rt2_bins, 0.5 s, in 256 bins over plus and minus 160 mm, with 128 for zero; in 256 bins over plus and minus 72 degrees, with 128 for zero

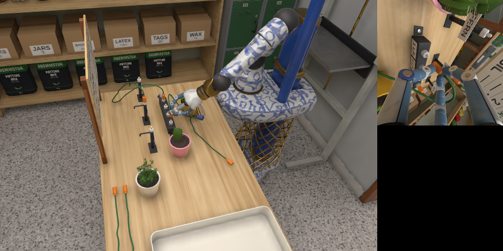R 518 187 117, 71 -24 -67, 64 -20 75, 13, tips 0 -19 147, 10 7 146, -9 7 146. Base. Camera 752 1067 953, -23 -66 -71, -96 28 5

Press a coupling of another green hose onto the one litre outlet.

0 130 130 112 124 128 128 255 128 128 128 128 128 128 128 128 128 128 128 128
